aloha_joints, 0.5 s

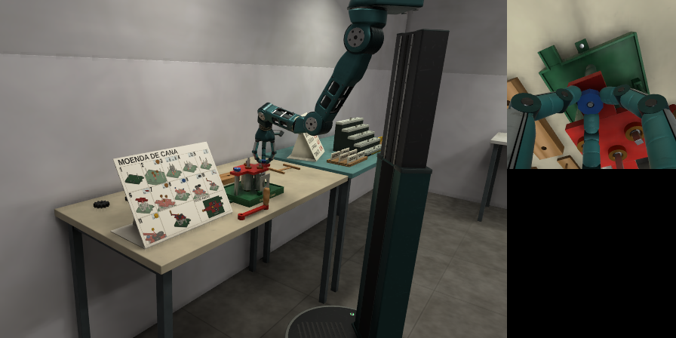R joints 46 20 80 -29 -73 -132, 365 -370 147, 0 0 -100, 4 100 0, 24, tips 0 -22 153, 17 10 152, -17 10 151. Torso joints 838. Base. Camera 508 1330 576, -5 -96 -27, -100 4 4
[0.805, 0.357, 1.394, -0.506, -1.267, -2.303, 0.16, 0.000, -0.022, 0.153, 0.017, 0.010, 0.152, -0.017, 0.010, 0.151, 0.838, 0.000, 0.000, 0.000]

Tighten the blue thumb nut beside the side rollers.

[0.776, 0.648, 0.884, -0.643, -1.818, -1.202, 0.05, 0.000, 0.003, 0.139, -0.009, -0.005, 0.133, 0.009, -0.005, 0.134, 0.838, 0.000, 0.000, 0.000]
